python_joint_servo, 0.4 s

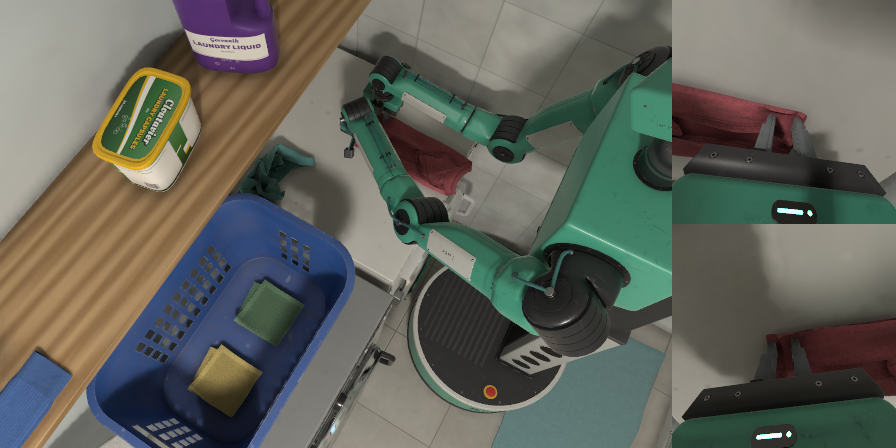R joints 26 -1 2 71 -2 -97 -89, 634 -255 17, 0 -1 -100, -100 4 0, 21. L joints 48 -17 -48 33 34 -72 -52, 641 -151 16, 0 -19 -98, 100 -1 0, 25. Torso joints 842. Base. Camera 293 577 1403, 19 -31 -93, -87 -49 -2
right.servo_j([0.450, -0.016, 0.033, 1.247, -0.037, -1.694, -1.562])
right.gripper.move(0.021)
left.servo_j([0.837, -0.303, -0.846, 0.578, 0.593, -1.263, -0.907])
left.gripper.move(0.025)
torso.move(0.842)
base.move(0.000, 0.000, 0.000)

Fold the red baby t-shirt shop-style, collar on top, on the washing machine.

right.servo_j([0.448, -0.017, 0.031, 1.242, -0.038, -1.690, -1.560])
left.servo_j([0.835, -0.304, -0.851, 0.578, 0.587, -1.259, -0.904])
left.gripper.move(0.021)
